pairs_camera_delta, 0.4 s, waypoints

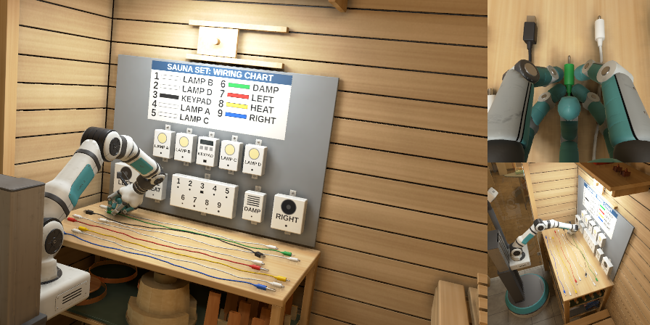R -523 198 1981, -70 62 35, 71 55 44, 22, tips 0 -24 147, 24 -8 147, 7 10 146, 13 -17 93, -11 -4 146. Base. Camera 609, 11 -98 -17

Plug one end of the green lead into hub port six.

position x=+0 y=+0 z=+0 grip=-5 thumb thumb_x=+0 thumb_y=-1 thumb_z=+1 index index_x=+0 index_y=+0 index_z=+0 middle middle_x=-11 middle_y=-14 middle_z=-9 ring ring_x=+0 ring_y=+0 ring_z=+0 little little_x=+16 little_y=+6 little_z=-8 | base forward=+0 left=+0 turn_left=+0.0
